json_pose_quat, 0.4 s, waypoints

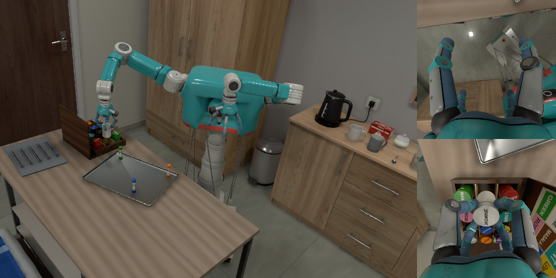R 288 -571 137, 0 0 -100, 17 -98 0, 37, tips 0 -26 123, 25 0 123, 0 25 123, -26 0 123. L 417 31 309, 0 0 -100, 0 -100 0, 126, tips 0 73 123, 73 0 123, 0 -73 123, -73 0 123. Base. Camera 1819 7 1071, -86 -3 -51, -10 99 12
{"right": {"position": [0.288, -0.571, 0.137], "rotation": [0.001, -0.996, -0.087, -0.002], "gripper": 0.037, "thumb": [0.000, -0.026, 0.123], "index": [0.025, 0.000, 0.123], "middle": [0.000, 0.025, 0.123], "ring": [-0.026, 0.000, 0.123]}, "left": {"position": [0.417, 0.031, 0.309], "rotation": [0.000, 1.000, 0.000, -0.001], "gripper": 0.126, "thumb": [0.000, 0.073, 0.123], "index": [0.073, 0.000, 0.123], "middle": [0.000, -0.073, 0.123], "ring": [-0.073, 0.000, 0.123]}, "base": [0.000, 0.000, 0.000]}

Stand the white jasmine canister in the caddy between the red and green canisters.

{"right": {"position": [0.287, -0.571, 0.089], "rotation": [0.002, -0.996, -0.087, 0.001], "gripper": 0.023, "thumb": [0.000, -0.013, 0.117], "index": [0.005, 0.000, 0.114], "middle": [0.000, 0.004, 0.114], "ring": [-0.006, 0.000, 0.115]}}
